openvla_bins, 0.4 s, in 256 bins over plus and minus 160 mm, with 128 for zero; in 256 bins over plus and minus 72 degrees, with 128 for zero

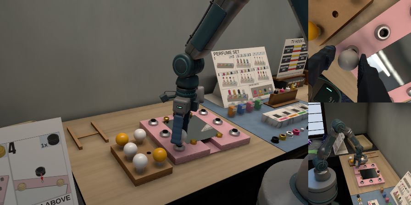R 98 109 870, -4 92 39, 40 -34 85, 56. Base. Camera 514, 4 -92 -39

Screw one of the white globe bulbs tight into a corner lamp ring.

114 127 129 131 54 97 151 128 128 128
